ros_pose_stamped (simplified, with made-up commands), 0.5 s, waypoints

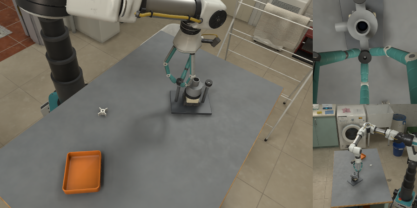R 384 -533 119, 0 0 -100, -81 -59 0, 20, tips 0 -16 199, 14 8 200, -14 8 200. Base. Camera 64 -1062 706, 27 59 -76, 94 -34 7
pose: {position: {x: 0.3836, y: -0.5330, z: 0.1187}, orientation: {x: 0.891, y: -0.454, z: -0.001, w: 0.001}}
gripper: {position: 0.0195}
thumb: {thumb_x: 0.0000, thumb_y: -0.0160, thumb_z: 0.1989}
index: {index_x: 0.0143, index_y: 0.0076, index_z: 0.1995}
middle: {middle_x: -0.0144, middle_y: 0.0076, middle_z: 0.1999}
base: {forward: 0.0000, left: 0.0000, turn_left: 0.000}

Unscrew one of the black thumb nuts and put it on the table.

pose: {position: {x: 0.3837, y: -0.5330, z: 0.1193}, orientation: {x: 0.988, y: 0.158, z: -0.001, w: -0.001}}
gripper: {position: 0.0042}
thumb: {thumb_x: 0.0000, thumb_y: -0.0091, thumb_z: 0.1969}
index: {index_x: 0.0032, index_y: 0.0017, index_z: 0.1957}
middle: {middle_x: -0.0008, middle_y: 0.0025, middle_z: 0.1956}
base: {forward: 0.0001, left: -0.0001, turn_left: 0.000}
